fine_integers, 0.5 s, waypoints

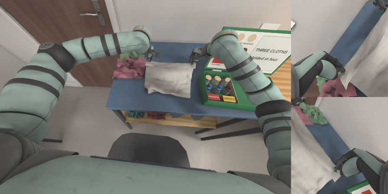R 582 -208 940, 0 0 -100, 99 16 0, 0, tips 14 36 103, 18 47 105, 3 47 104. L 587 35 939, 0 0 -100, -98 19 0, 0, tips 12 -45 99, 18 -38 102, 3 -46 104. Base. Head 6 54. Camera 134 7 1341, 46 6 -88, 10 -99 -1
58227,-20772,94003,-20374,-23903,-13,0,1395,3620,10269,1824,4717,10472,293,4700,10407,58656,3497,93912,-19941,24264,2,0,1194,-4469,9908,1801,-3831,10198,331,-4611,10365,0,0,0,1010,9494

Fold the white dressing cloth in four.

54960,-20695,91131,-20398,-23919,-54,0,1730,6205,8830,1611,2902,9528,384,3757,9920,55328,3609,91038,-19932,24246,-43,0,1596,-6029,8912,1589,-2696,9516,413,-3705,9949,-4,10,2,1011,9492
